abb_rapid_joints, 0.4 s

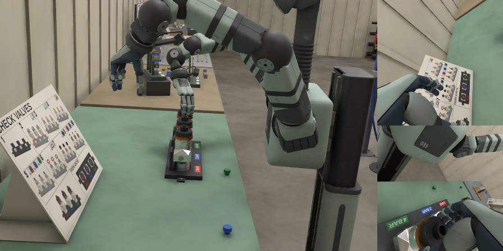R joints 143 37 45 103 32 -65 -119, 410 -133 140, 1 0 -100, -46 89 0, 57, tips 13 5 104, 17 74 105, 3 74 105, -11 74 102. L joints 162 36 28 65 60 -61 -90, 504 347 315, -1 0 -100, -82 57 1, 66, tips 13 0 105, 20 -79 106, 5 -78 106, -8 -34 55. Torso joints 622. Base. Camera 257 1372 547, 9 -95 -29, -99 -11 5
T_ROB_R: MoveAbsJ [143.4,36.8,45.3,102.9,32.0,-65.1,-118.6], vmax, fine, tool0;
T_ROB_R: g_MoveTo 56.6;
T_ROB_R: Set_thumb [12.9,4.6,104.4];
T_ROB_R: Set_index [17.3,73.7,105.1];
T_ROB_R: Set_middle [3.0,73.8,105.4];
T_ROB_R: Set_ring [-10.8,74.2,102.0];
T_ROB_L: MoveAbsJ [161.7,35.6,28.4,64.8,59.6,-61.4,-90.3], vmax, fine, tool0;
T_ROB_L: g_MoveTo 66.2;
T_ROB_L: Set_thumb [12.7,0.3,104.7];
T_ROB_L: Set_index [20.1,-78.7,105.6];
T_ROB_L: Set_middle [5.1,-78.2,105.7];
T_ROB_L: Set_ring [-8.2,-33.8,55.3];
Set_torso [621.6];
Set_base [0.0,0.0,0.0];

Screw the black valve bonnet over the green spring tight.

T_ROB_R: MoveAbsJ [145.8,15.8,30.0,92.7,21.5,-87.1,-151.0], vmax, fine, tool0;
T_ROB_R: g_MoveTo 56.4;
T_ROB_R: Set_thumb [12.8,4.9,104.4];
T_ROB_R: Set_middle [3.0,74.0,105.4];
T_ROB_R: Set_ring [-10.8,74.3,102.0];
T_ROB_L: MoveAbsJ [161.8,35.6,28.6,65.0,59.7,-61.3,-90.2], vmax, fine, tool0;
T_ROB_L: g_MoveTo 65.9;
T_ROB_L: Set_thumb [12.8,0.1,104.8];
T_ROB_L: Set_index [20.1,-78.8,105.6];
T_ROB_L: Set_middle [5.1,-78.3,105.7];
T_ROB_L: Set_ring [-8.2,-33.6,55.2];
Set_base [0.0,-0.1,0.0];
